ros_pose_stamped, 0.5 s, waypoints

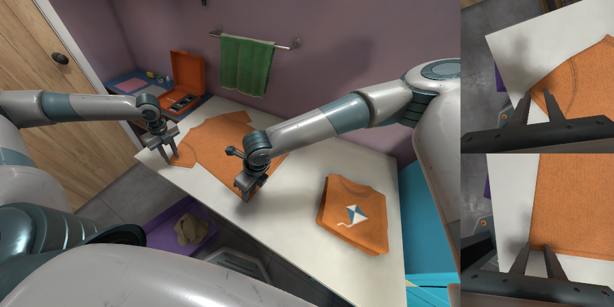R 394 38 27, 0 0 -100, 91 -41 0, 35. L 454 407 27, 0 0 -100, 91 -41 0, 34. Base. Head 18 50. Camera 128 26 571, 61 20 -77, 31 -95 0
right_pose: {position: {x: 0.3942, y: 0.0383, z: 0.0267}, orientation: {x: 0.840, y: 0.543, z: 0.001, w: 0.002}}
right_gripper: {position: 0.0350}
left_pose: {position: {x: 0.4543, y: 0.4074, z: 0.0267}, orientation: {x: -0.839, y: -0.544, z: -0.001, w: 0.001}}
left_gripper: {position: 0.0340}
base: {forward: 0.0000, left: 0.0000, turn_left: 0.000}
head: {pan: 0.312, tilt: 0.874}

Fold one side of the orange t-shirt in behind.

right_pose: {position: {x: 0.3936, y: 0.0390, z: 0.0157}, orientation: {x: 0.840, y: 0.543, z: 0.001, w: 0.002}}
left_pose: {position: {x: 0.4544, y: 0.4077, z: 0.0144}, orientation: {x: -0.839, y: -0.544, z: -0.001, w: 0.001}}
base: {forward: 0.0001, left: 0.0000, turn_left: 0.000}
